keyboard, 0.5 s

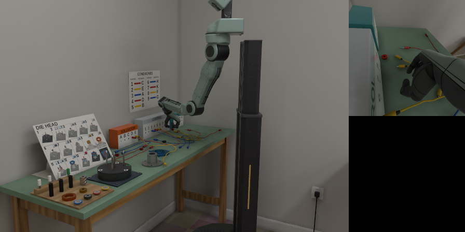R -29 537 2464, -25 93 26, 92 14 37, 10, tips 22 36 129, 23 77 130, 8 53 90, -13 48 79. Base. Camera 586, 0 18 98, 100 0 0

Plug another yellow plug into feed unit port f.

> d1 B 19 -1 -4.6
